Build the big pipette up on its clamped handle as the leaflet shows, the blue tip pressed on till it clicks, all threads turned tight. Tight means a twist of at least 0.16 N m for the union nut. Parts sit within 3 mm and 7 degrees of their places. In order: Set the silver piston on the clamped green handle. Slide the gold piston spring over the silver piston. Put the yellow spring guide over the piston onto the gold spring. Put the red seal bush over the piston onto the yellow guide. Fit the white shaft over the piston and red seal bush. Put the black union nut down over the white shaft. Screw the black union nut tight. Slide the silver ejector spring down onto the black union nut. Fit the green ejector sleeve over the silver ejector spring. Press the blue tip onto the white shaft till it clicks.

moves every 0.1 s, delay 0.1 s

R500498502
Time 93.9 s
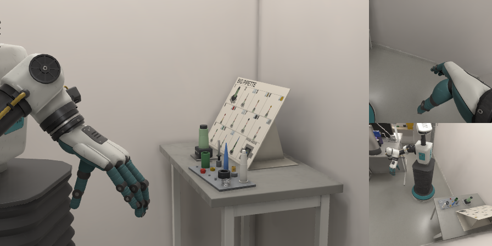C513 R469585435500600500599500485096t515488623i521606624m504606625r487607622l472604602e399573386

R500496502
R499491502e496491499
R499484502e495485501
R499477502499500499500e495482503
R499474502e498482504
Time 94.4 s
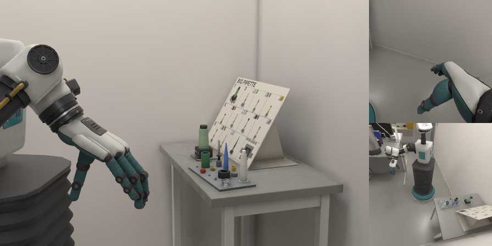C513 R469580435500600500599500485096t515488623i521606624m504606625r487607622l472604602e399571386

R500470502e501482504
R501472502e501481504
R501474502500500500500e498480504
R500477501e496480503
R499478501e496480502
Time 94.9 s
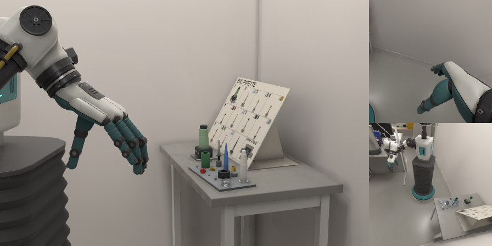C513 R469565435501600500599499485096t515488623i521606624m504606625r487607622l472604602e400560390

R499479502e496481502
R500480502e496481502
R501480502e496481502
R500478502e496480502
R500478502e497479501
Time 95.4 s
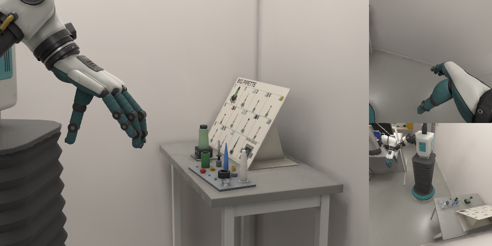C513 R469554435501600500599499485096t515488623i521606624m504606625r487607622l472604602e400552392

R500479501e497480501
R500481501500500501500e496482501
R500484502e494481501
R501487502e491482500
hold
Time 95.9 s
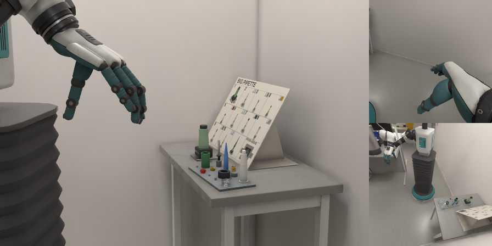C513 R469546435500600500599500485096t515488623i521606624m504606625r487607622l472604602e400544394

hold
hold
hold
hold
hold
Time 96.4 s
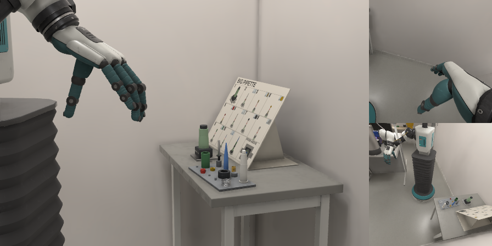C513 R469546435500600500599500485096t515488623i521606624m504606625r487607622l472604602e398542394

hold
R500497503501500500500
R501498504502501500500
R502498505503502499500
R502498507505502499500
R501498509507502499500
R502498510508503499500
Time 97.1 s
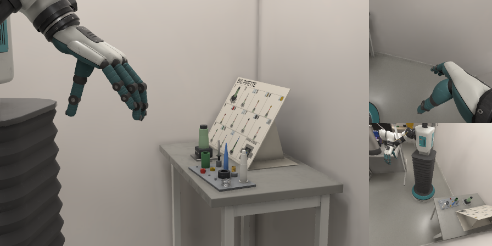C513 R470546437501600505599500483096t515488623i521606624m504606625r487607622l472604602e399543394

R503498511509504499500
R503498513510504499500
R503498514511504499500
R503497515513505499500
R503496516515506499500
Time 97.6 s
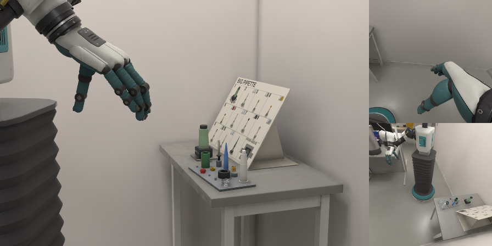C513 R471545443503597522597502477096t515488623i521606624m504606625r487607622l472604602e398544395

R504495517517507500500
R504494517518507501500
R504493518519508501500
R504492519520509501500
R504491519522509502500
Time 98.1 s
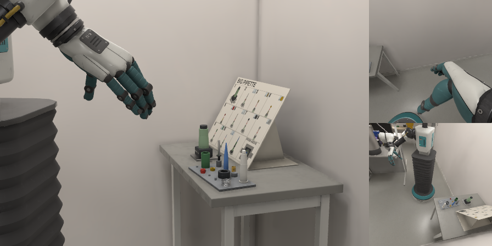C513 R473543452507586550594512467096t515488623i521606624m504606625r487607622l472604602e397546396

R505490519524509503500
R505488518525510504500
R504486517526510505500
R505485516527510507500
R505484515529511508500
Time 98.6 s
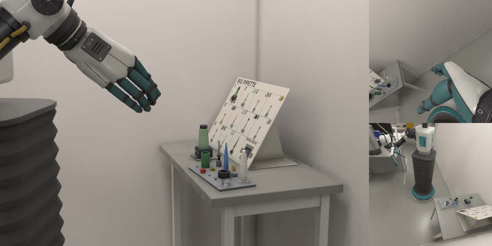C513 R475537462514557581585534461096t515488623i521606624m504606625r487607622l472604602e395549398

R506483513530512509500
R506482511531512511500
R506481509532511512500
R507481506533511513500
R508481502535511515500
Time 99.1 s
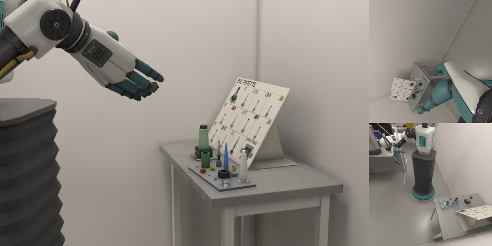C513 R479525469529505596565572477096t515488623i521606624m504606625r487607622l472604602e393553401

R509482499536511516500
R509482496537511517500
R509483494538510519500
R510485491539509520500
R511487488539508521500
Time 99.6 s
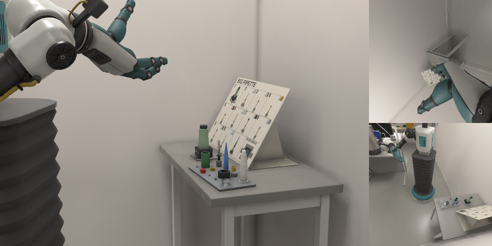C513 R484515466550462578540590518096t515488623i521606624m504606625r487607622l472604602e391556403

R512490485540508521500
R512492482542507522500
R512496480543506522500
R512499478543505522500
R511502477544505523500
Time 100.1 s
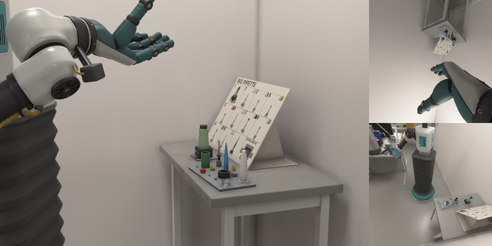C513 R492510455578446532513564576096t515488623i521606624m504606625r487607622l472604602e388560406

R511505476545504523500
R510508476545503522500
R510511476546503520500
R509514475546503520500
R508517475547502519500
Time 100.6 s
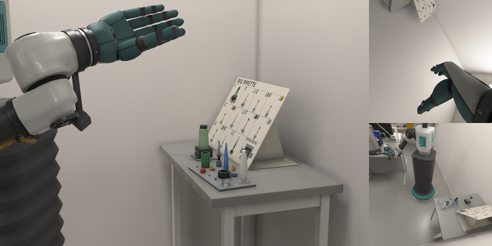C513 R499515440597477491506490599096t515488623i521606624m504606625r487607622l472604602e383564410

R507519475547502518500
R506521475547503517500
R505523476548503516500
R504525476548504514500
R503527475548505513500
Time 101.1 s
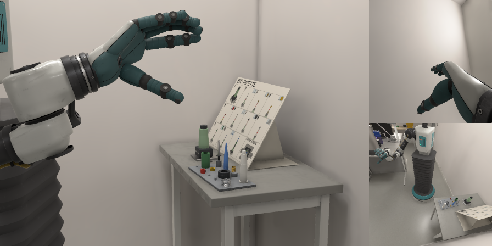C513 R502528425597522487526422557096t515488623i521606624m504606625r487607622l472604602e379566413

R503524472548508511500
R504516468546512507500
R504502467535516504500
R504493470523517503500
R503491474517517503500
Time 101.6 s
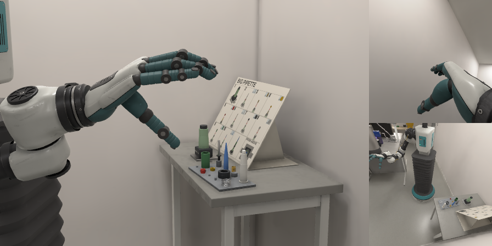C513 R504540407590545500543414472096t515488623i521606624m504606625r487607622l472604602e378570418

R502493477515515504500
R500497481515513506500
R499501486514511508500
R498504491514510509500
R498507495514508510500
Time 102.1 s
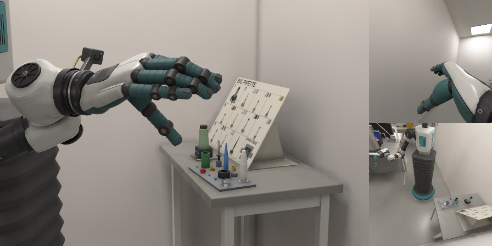C513 R504540396583556494541432439096t515488623i521606624m504606625r487607622l472604602e385571419

R497509499513506510500
R495511501512505511500
R493513501509505513500
R491515498506505514500
R488517495504505516500
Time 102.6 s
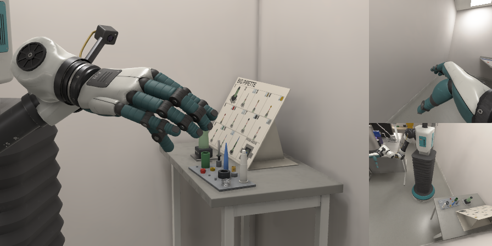C513 R501547395571571499545454423096t515488623i521606624m504606625r487607622l472604602e390571421

R485517493502506517500
R483517492501506517500
R482516493500505516500
R482513493500504515500
R482512495500504515500
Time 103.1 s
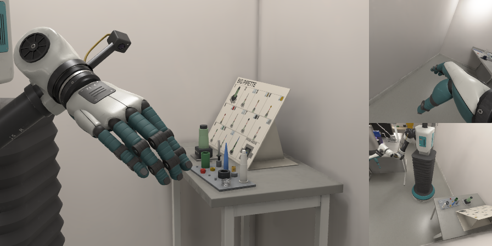C513 R493557391547588496548471417096t515488623i521606624m504606625r487607622l472604602e393570420

R482510496501503514500
R483509497501503513500
R483508498501503512500
R484507499501503511500
R486505499501502510500
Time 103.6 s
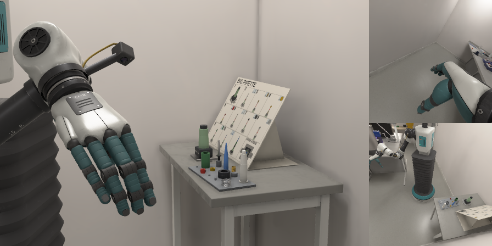C513 R482564388524597495548484414096t515488623i521606624m504606625r487607622l472604602e394568418

R488503500501501509500
R489502500501501508500
R490502500500502507500
R491502501500501506500
R493501502501501505500
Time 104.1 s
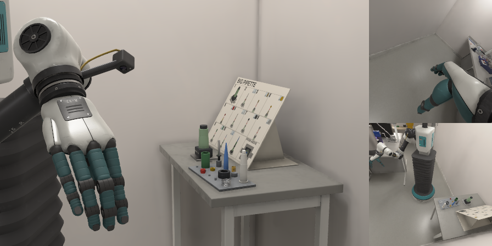C513 R474567387507600496547493412096t515488623i521606624m504606625r487607622l472604602e395568417

R494500501501501504500
R496499501
R497499501500500501500
hold
hold
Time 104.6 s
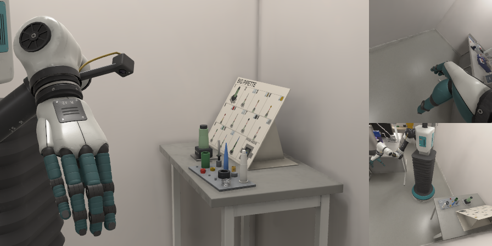C513 R472568387502600497546497411096t515488623i521606624m504606625r487607622l472604602e394567416

hold
hold
hold
R501497502
R501497503
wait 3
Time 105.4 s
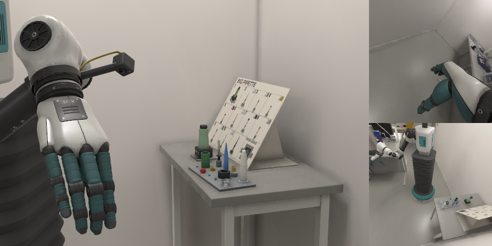C513 R472567387502600497546497411096t515488623i521606624m504606625r487607622l472604602e395567417

B500500501
B500502506
B501505513
R500498502 B502508522
B503511530
B503514537
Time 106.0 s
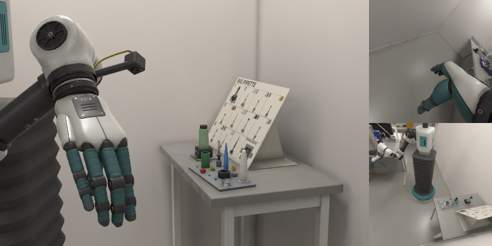C513 R480567396502600497552497415096t515488623i521606624m504606625r487607622l472604602e402567421

B503516544
B503518551
B504521558
B504523563
B505524567
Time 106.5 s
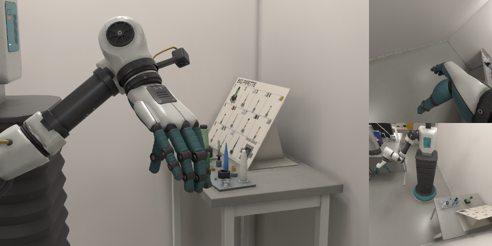C513 R504567428503600498568497427096t515488623i521606624m504606625r487607622l472604602e422567436

B505526572
B505527575
B504529579
B504529580
B505530582
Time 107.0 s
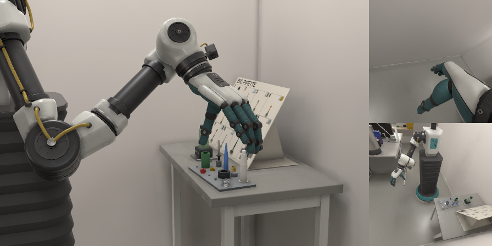C513 R524567475503600499584497446096t515488623i521606624m504606625r487607622l472604602e441567459

B505530583
B505530583
B505529582
B505529580
B505528577
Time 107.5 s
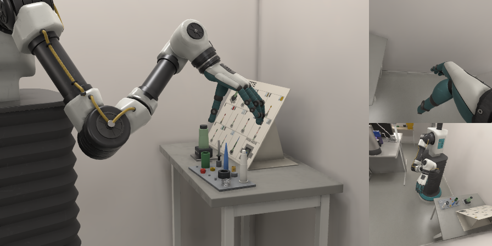C513 R531567542503600500598497478096t515488623i521606624m504606625r487607622l472604602e459567502

B504527573
B504525569
B504523565
B504521559
B504519554
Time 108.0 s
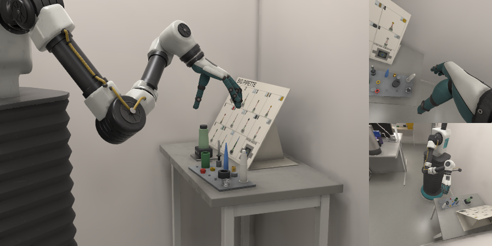C513 R521567592503600500600497504096t515488623i521606624m504606625r487607622l472604602e462567534

B503517547
B503514539
R498498499500500500500 B502512533
B502509525
B501506517
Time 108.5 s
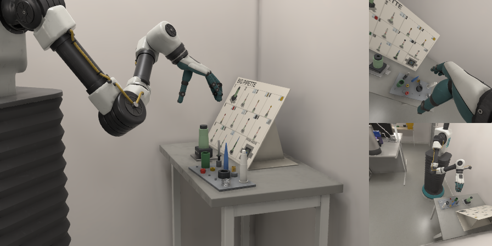C513 R511567616503600501598497517096t515488623i521606624m504606625r487607622l472604602e460567550

R499498500 B501503509
hold
hold
hold
hold
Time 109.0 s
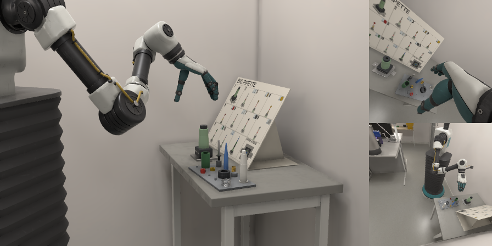C513 R509567620503600501598497519096t515488623i521606624m504606625r487607622l472604602e459567555

hold
hold
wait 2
Rm500499500
Ri498500500m500485500r500492501l500499501
Ri496500500m500453485r500462496l502480507
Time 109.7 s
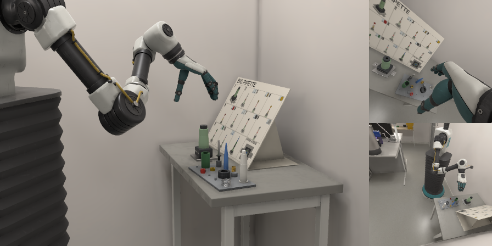C513 R509567620503600501598497520096t515488623i521606624m504606625r487607622l472604602e459567555

Ri495500500m501445465r502437471l505448499
Rm502457453r502446450l507437471
Ri498500500m502481464r502472451l505457452
Rr501495472l502486460
Rm501499494l500500484
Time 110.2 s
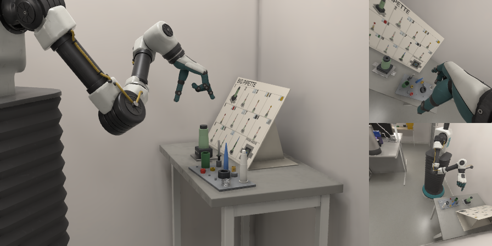C513 R509567620503600501598497519072t515488623i516604624m506544578r489540572l479537570e459567555

Rm500500498r500501497l501500498
R499500501500499500500t500511501i500489501r500500498l501500497
R501502502500498500500
R502504502500497499500t500513501i500487500
R502505502500496499500t500510496i499487489
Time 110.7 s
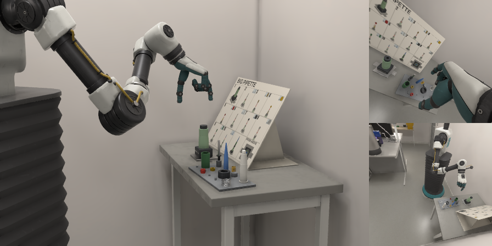C513 R509569621503600501597496522055t515499624i516593625m506544575r490540566l479539560e459567554

R503506503500496500500t500512490i500487485
R504507503500496500500t500511486i500496492
R505509503500494499500t500502495i500498494
R506511504501493499500t500502494
R507513505501492499500t500502499i500495497m500500499
